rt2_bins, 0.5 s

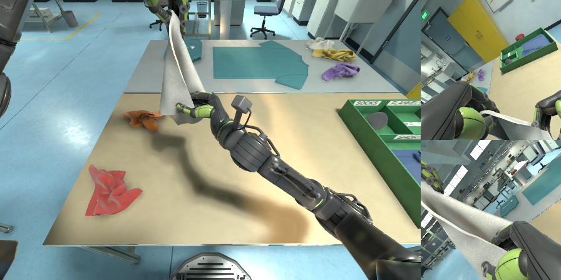R 470 75 1148, 30 95 -9, 95 -30 -1, 12, tips 16 36 123, 21 62 125, 4 64 124, -12 61 121, -27 63 109. L 527 77 1304, 6 -20 -98, -34 92 -20, 0, tips 17 -50 121, 23 -59 127, 3 -53 124, -13 -50 122, -27 -52 109. Base. Head 0 50. Camera 101 1 1441, 64 0 -77, 0 -100 0

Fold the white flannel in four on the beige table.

0 128 128 128 128 128 128 227 128 129 128 128 126 128 128 125 128 128 126 128 128 126 128 128 128 128 128 128 128 253 128 128 128 128 128 128 128 128 128 128 128 128 128 128 128 128 128 128 128 128
